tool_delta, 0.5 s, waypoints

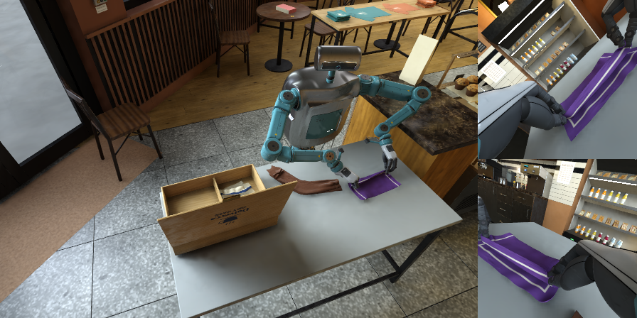R 577 1130 942, 47 88 8, 51 -20 -84, 0, tips 14 40 125, 21 47 124, 5 48 125. L 781 1130 1039, 8 92 -37, -17 38 91, 0, tips 15 -42 125, 22 -52 126, 4 -44 124. Base. Camera 1162, -1 70 71, 100 2 0

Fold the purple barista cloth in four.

R498491505499499499500t503522491i498488495m500494497 L502512504503500499500t502479491i497517493m501505497 B500500500
